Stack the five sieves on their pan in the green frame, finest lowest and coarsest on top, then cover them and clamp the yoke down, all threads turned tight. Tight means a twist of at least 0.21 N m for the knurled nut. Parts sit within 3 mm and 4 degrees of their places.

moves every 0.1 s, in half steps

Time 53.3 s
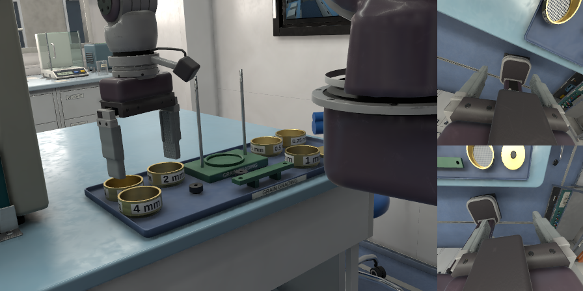C516 R586535498500600501565499576094e591427451 L471551407500600499565500576094e498437377

R500498497 L500498497
R489504482500496500500 L505500485500506500500
R470514461500488500500 L512504468500514500500
R452522442500480500500 L518506452500524500500
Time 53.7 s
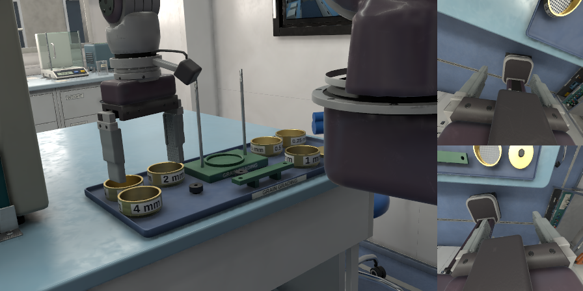C516 R581538493500600501560499580094e589427450 L473552403500600499571500571094e498436376

R440528429500476500500 L523508440500530500500
R435532422500474500500 L524508436502532501500
R435532422499474502500 L524508436502532501500
R435532422499474502500 L525510437500532500500
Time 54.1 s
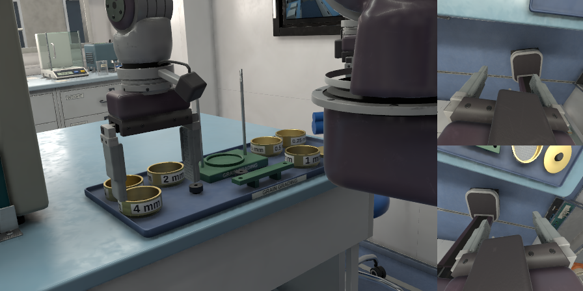C516 R567545477501600501543499590094e581427446 L478554389500600501586500551094e499433370

R435532422499474502500 L527508439498532499500
R435532422499474502500 L522506447499526502500
R436532424500474503500 L514506459499520502500
R446526434500478503500 L509504474498512499500
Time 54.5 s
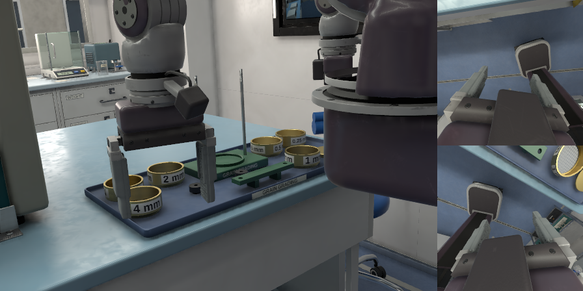C516 R552553460501600501525499597094e569430441 L482556379500600500594500534094e499432366

R460520449499484502500
R477512469497490503500 L503498497
R492504488
R500500497499498502500
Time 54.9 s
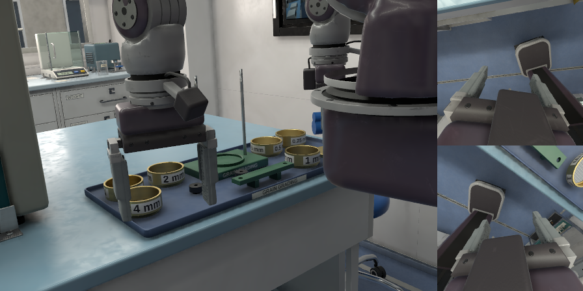C516 R548555455500600500519500598094e564432439 L482556379500600500594500533094e499432365

hold
hold
hold
hold
hold
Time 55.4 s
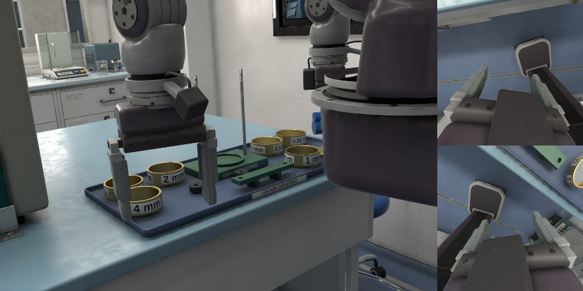C516 R548555455500600500518500598094e564432439 L482556379500600500594500533094e499432365

R503496497 L503496497
hold
R501498498
hold
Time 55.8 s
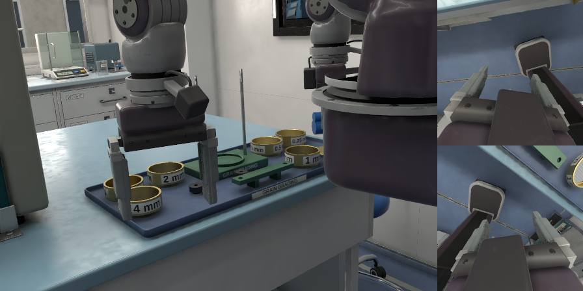C516 R548555454500600500518500598094e564432439 L483555378500600500594500533094e499432365

hold
R501498498 L503498500
R501488498e500488500 L503488500e500488500
R501470498e500472500 L501470498e500472500
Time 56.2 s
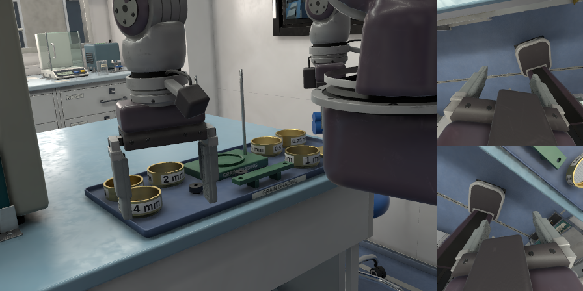C516 R548555455500600500518500598094e564431439 L483555379500600500594500533094e499431365

R501456498e501458498 L501456498e501458498
R503450497e503452497 L501450498e504452495
R503450497e503452497 L501450498e503452497
R501452498e501456498 L501454498e500454500
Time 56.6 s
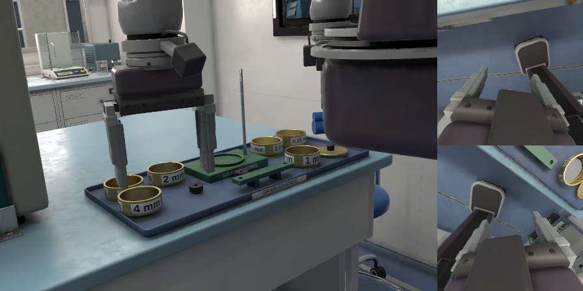C516 R548544454500600500518500598094e565421438 L483544379500600500594500533094e500421364

R500462500e496462505 L501462498e496462505
R502476501e492474509 L501476498e492474506
R503492500
hold
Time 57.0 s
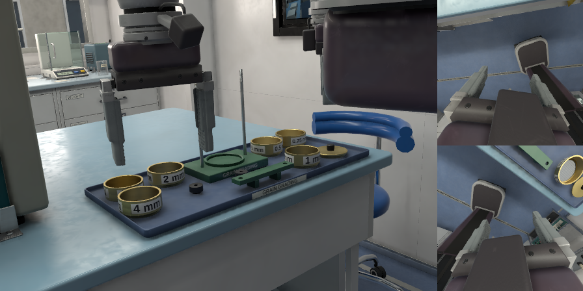C516 R548538455500600500518500598094e564415439 L483539378500600500594500533094e499415365

hold
hold
hold
B502498499
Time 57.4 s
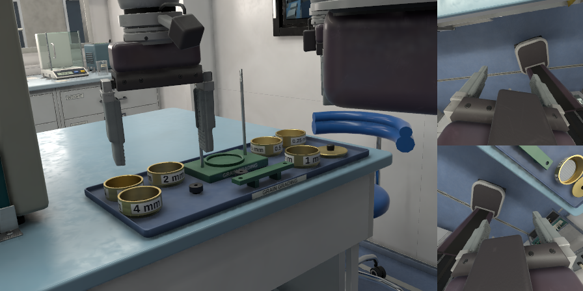C516 R548538455500600500518500598094e564415439 L483539378500600500594500533094e499415365

B509493494
B520485486
B530477480
B538470475
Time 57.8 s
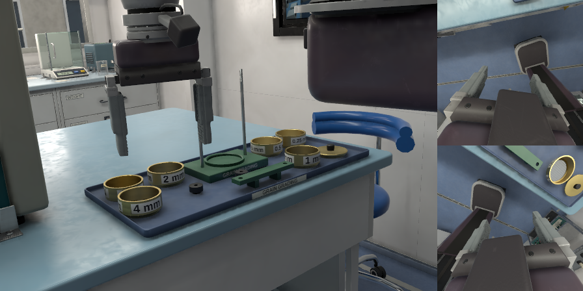C516 R549538464500600501522499598094e565415450 L481538390500600501595500530094e497415378

B544466470
B547464468
B546464469
B543466471
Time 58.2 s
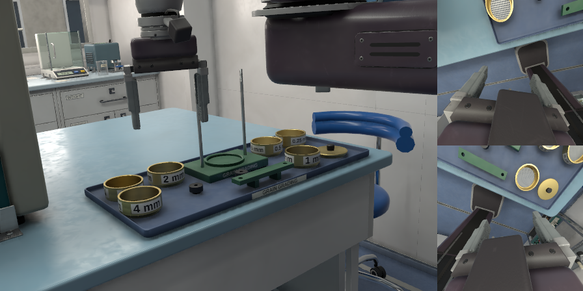C516 R554539493500600500531500595094e568415475 L479539426500600500598500521094e494415410

B538470474
B530477479
B520485486
B509493494
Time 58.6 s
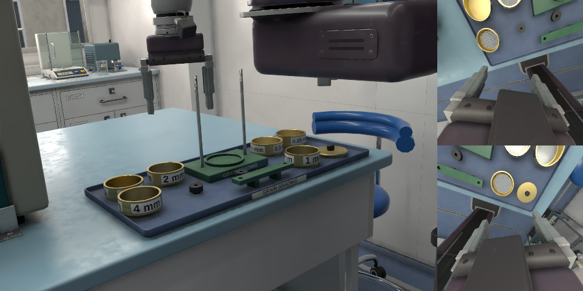C516 R560539512500600500537501593094e572415492 L481539450500600499599500514094e494415432

hold
hold
hold
hold
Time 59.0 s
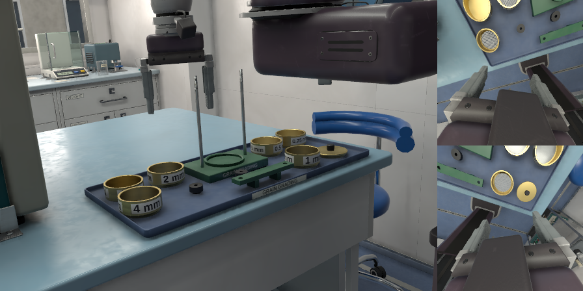C516 R560538510500600500537500593094e572415493 L481538449500600500599500514094e494415433

hold
hold
hold
R501496494
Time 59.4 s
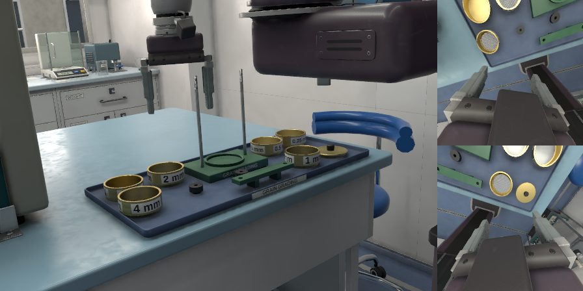C516 R560538512500600500537500593094e572415493 L481539450500600500599500514094e494415433

hold
R500500500 L500500500
R494514519500494500500 L485514510500506500500
R486530540500486500500 L468530523500514500500
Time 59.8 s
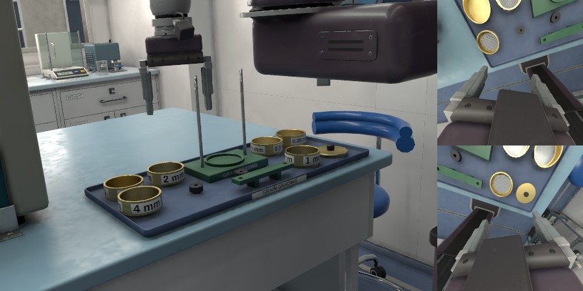C516 R559539513500600500536500593094e571416494 L479540450500600500599500512094e493416434

R479546557500480500500 L453546533500520500500
R474556570500476500500 L441556540500524500500
R473560577500474500500 L436560544501526503500
R473558577502474501500 L436560544501526503500
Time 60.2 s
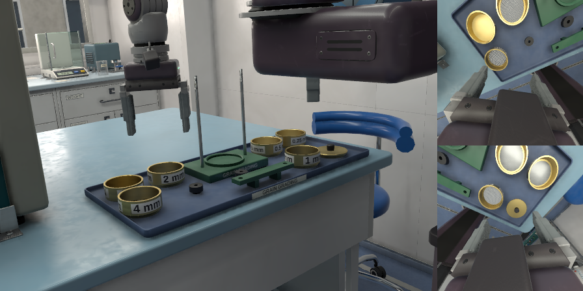C516 R554550526501600499521501598094e566429507 L469550458501600499600499497094e483429442

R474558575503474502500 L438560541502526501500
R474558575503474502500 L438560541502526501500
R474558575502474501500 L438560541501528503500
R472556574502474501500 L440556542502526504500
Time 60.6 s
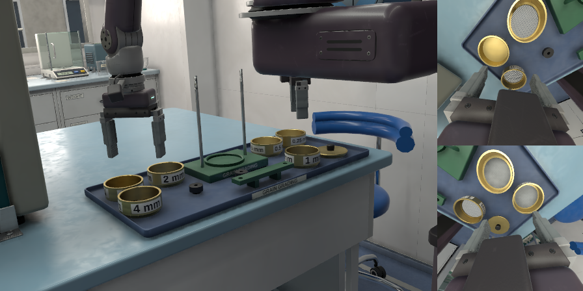C516 R547565545501600499499501600094e563446517 L453566469501600499597498474094e474446448

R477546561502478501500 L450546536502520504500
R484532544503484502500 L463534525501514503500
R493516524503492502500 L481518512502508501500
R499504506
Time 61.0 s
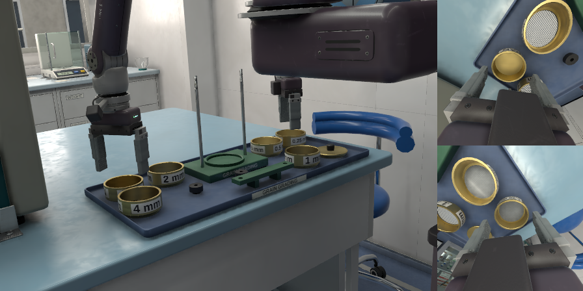C516 R543573555500600499486501599094e562457522 L444574475501600499593499463094e470457450

hold
hold
R500498500 L479500509
L460506521
